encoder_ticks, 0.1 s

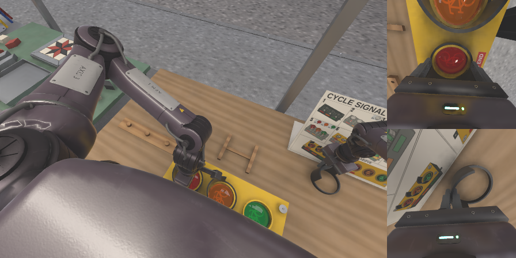R joints 75 25 -122 36 -54 20 -20, 597 -341 39, 0 0 -100, -73 -68 0, 4. L joints 84 36 -119 129 -67 -25 -90, 268 129 121, 0 1 -100, -100 -1 0, 98. Torso joints 849. Base. Camera 118 32 745, 47 25 -85, 47 -88 0
2904,2328,661,2461,1430,2277,1815,4,3000,2461,688,3519,1289,1766,1020,98,849,0,0,2048

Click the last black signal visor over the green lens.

2903,2325,660,2455,1430,2280,1814,0,2982,2461,677,3499,1310,1749,996,98,849,0,0,2048
